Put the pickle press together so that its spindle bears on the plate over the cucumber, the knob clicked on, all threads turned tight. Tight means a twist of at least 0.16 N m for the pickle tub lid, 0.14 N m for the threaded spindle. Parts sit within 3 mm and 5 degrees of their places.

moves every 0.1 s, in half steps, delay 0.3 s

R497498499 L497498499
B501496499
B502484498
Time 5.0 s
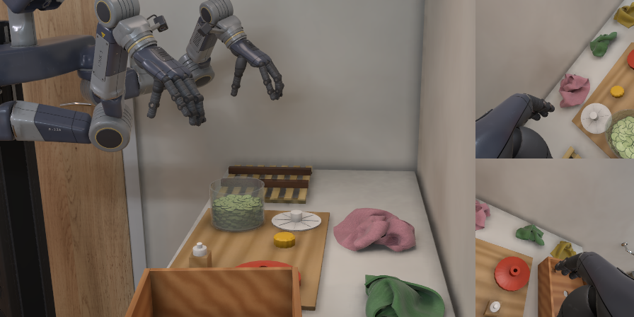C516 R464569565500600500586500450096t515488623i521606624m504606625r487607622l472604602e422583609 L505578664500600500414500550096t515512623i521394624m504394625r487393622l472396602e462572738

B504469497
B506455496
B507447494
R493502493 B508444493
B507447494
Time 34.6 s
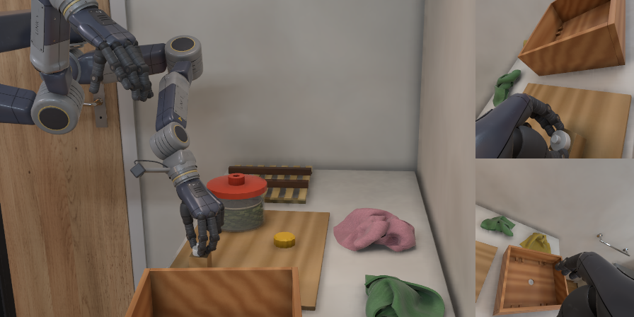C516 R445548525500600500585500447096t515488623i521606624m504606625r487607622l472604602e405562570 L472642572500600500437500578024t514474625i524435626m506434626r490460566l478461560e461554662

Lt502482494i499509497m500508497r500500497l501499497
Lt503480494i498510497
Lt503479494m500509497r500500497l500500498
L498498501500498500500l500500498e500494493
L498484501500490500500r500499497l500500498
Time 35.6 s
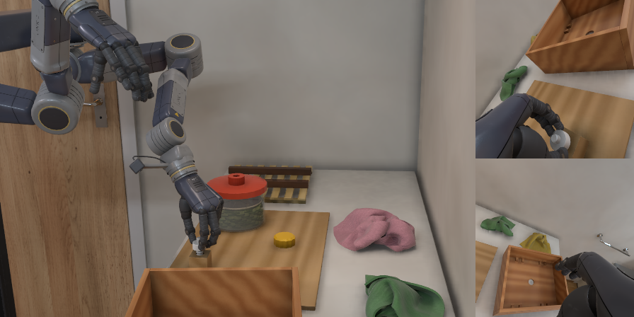C516 R446548525500600500585500447096t515488623i521606624m504606625r487607622l472604602e405562570 L472637572500600500428500569022t515472624i524436626m506435625r490459558l479460552e461552662

L519454571502412499500t502480494i499511497m500508497r499499499e497480492
L523454588501410502500m500509497r500499499e496476505
L524456596501410502500e497484518
L526458600503412501500e497486521
L526460600503412501500e496486524
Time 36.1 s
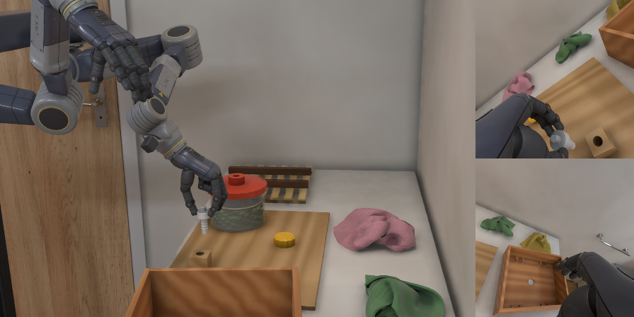C516 R445548525500600500585500447096t515488623i521606624m504606625r487607622l472604602e405562570 L475624583500600499400500503021t515472624i524436625m506436625r490458556l478458551e460546657

L526462600500410500500e497494528
L527466602500410500500e493478526
L527470602501410502500e488460522
L526472600501412502500e488470526
L524476596501414502500e494500532
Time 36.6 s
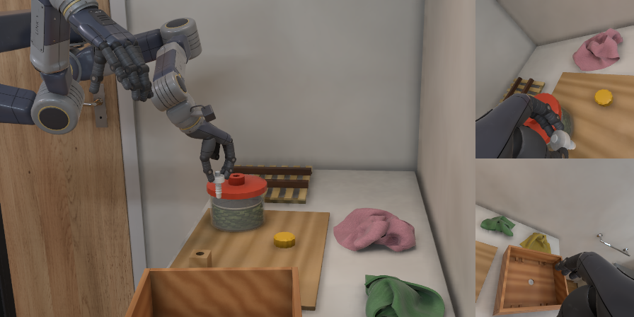C516 R445548525500600500585500447096t515488623i521606624m504606625r487607622l472604602e405562570 L483613610500600499431499428021t515472624i524436625m506436625r490457556l478458551e459542665

L520486584503420501500t501483495i498509497m500507497e498514527
L518496569502432499500t500485496i498508498e498512520
L512506549502452499500t500486496m500506498e500512512
L505512530500472500500e500506504
L500508512500486500500t501486496e501500497
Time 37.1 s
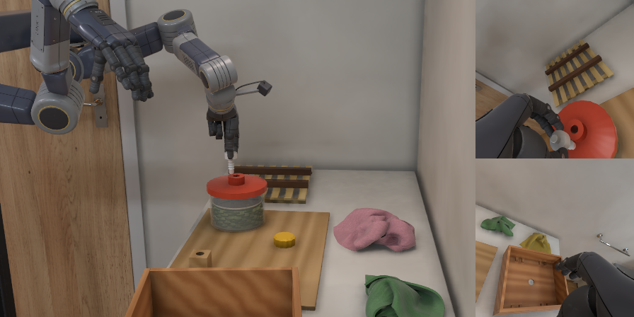C516 R446548526500600500585500447096t515488623i521606624m504606625r487607622l472604602e405562570 L490607635500600500503500400021t515472624i524436625m506436625r490457556l478458551e457538673

L498500504
hold
hold
hold
hold
L496498498
